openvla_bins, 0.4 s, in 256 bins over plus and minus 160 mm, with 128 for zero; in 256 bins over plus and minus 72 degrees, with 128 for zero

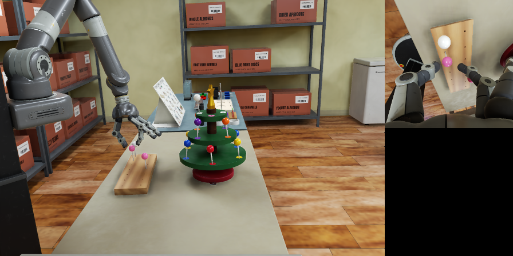R -270 61 1472, 19 98 10, 95 -15 -28, 41, tips 0 -33 176, 30 125 157, 0 31 178, -30 125 157. Base. Camera 580, -4 -96 -28

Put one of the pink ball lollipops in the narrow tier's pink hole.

129 144 133 128 128 128 48 128 131 128 128 128 128 128 125 128 128 128 128 128 128 128
